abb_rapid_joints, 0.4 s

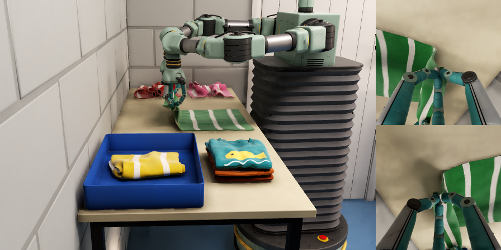R joints 92 14 -100 69 -115 98 71, 594 -66 104, 1 0 -100, -70 72 -1, 6, tips 0 -5 146, 11 8 145, -11 9 143. L joints 86 24 -88 75 -128 108 60, 592 147 103, 0 0 -100, 71 70 0, 1, tips 0 10 143, 6 -5 141, -6 -4 142. Torso joints 329. Base. Camera 685 1628 506, -10 -94 -31, -100 10 1
T_ROB_R: MoveAbsJ [92.2,13.6,-100.3,68.8,-114.8,97.5,70.8], vmax, fine, tool0;
T_ROB_R: g_MoveTo 6.1;
T_ROB_R: Set_thumb [0.0,-4.9,146.1];
T_ROB_R: Set_index [11.2,7.9,145.4];
T_ROB_R: Set_middle [-11.4,8.9,143.5];
T_ROB_L: MoveAbsJ [85.9,24.5,-88.3,74.5,-128.2,107.6,60.5], vmax, fine, tool0;
T_ROB_L: g_MoveTo 1.2;
T_ROB_L: Set_thumb [0.0,10.5,143.3];
T_ROB_L: Set_index [6.3,-4.5,141.2];
T_ROB_L: Set_middle [-6.2,-4.2,141.7];
Set_torso [329.0];
Set_base [0.0,0.0,0.0];

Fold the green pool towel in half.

T_ROB_R: MoveAbsJ [95.3,17.7,-99.3,81.2,-114.9,100.2,77.6], vmax, fine, tool0;
T_ROB_R: g_MoveTo 37.3;
T_ROB_R: Set_thumb [0.0,26.3,120.4];
T_ROB_R: Set_index [-26.8,-15.5,110.2];
T_ROB_R: Set_middle [20.0,-12.0,114.8];
T_ROB_L: MoveAbsJ [88.1,28.8,-87.3,86.7,-127.5,111.3,66.3], vmax, fine, tool0;
T_ROB_L: g_MoveTo 27.2;
T_ROB_L: Set_thumb [0.0,-14.4,125.8];
T_ROB_L: Set_index [-20.4,11.5,116.6];
T_ROB_L: Set_middle [22.7,12.9,114.6];
Set_base [0.0,-0.1,0.0];
